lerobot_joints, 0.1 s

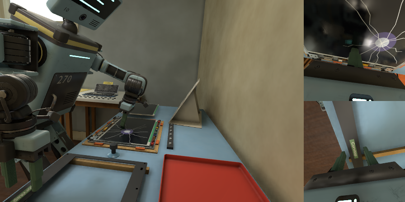R joints 112 100 -106 125 79 -73 -64, 304 -481 44, 0 0 -100, 100 1 0, 54. L joints 92 17 -84 101 81 -95 84, 375 18 24, -25 0 -97, 0 -100 0, 0. Torso joints 408. Base. Camera 624 -767 311, -13 97 -19, 99 14 5
{"right_j1.pos": 111.5, "right_j2.pos": 100.3, "right_j3.pos": -105.8, "right_j4.pos": 125.0, "right_j5.pos": 78.6, "right_j6.pos": -72.5, "right_j7.pos": -64.3, "right_grip.pos": 49, "left_j1.pos": 92.0, "left_j2.pos": 16.5, "left_j3.pos": -84.3, "left_j4.pos": 100.9, "left_j5.pos": 81.5, "left_j6.pos": -94.8, "left_j7.pos": 83.9, "left_grip.pos": 0, "t1.pos": 408.3, "forward.pos": 0.0, "left.pos": 0.0, "turn_left.pos": 0.0}

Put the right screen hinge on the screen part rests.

{"right_j1.pos": 111.9, "right_j2.pos": 98.6, "right_j3.pos": -103.9, "right_j4.pos": 127.7, "right_j5.pos": 79.3, "right_j6.pos": -76.0, "right_j7.pos": -54.8, "right_grip.pos": 38, "left_j1.pos": 91.1, "left_j2.pos": 16.5, "left_j3.pos": -85.1, "left_j4.pos": 99.8, "left_j5.pos": 80.4, "left_j6.pos": -93.7, "left_j7.pos": 82.9, "left_grip.pos": 0, "t1.pos": 407.6, "forward.pos": 0.1, "left.pos": 0.1, "turn_left.pos": 0.0}
